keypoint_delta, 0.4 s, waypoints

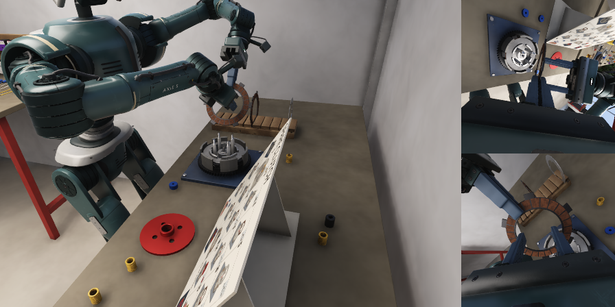R -24 317 813, 23 64 73, 73 38 -56, 51. L -8 284 864, -19 77 -61, -23 -64 -73, 3. Base. Camera 531, -2 52 85, 100 3 0

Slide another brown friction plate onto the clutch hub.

R503506508500502499501501499 L500500500501503504499497497 B500500500
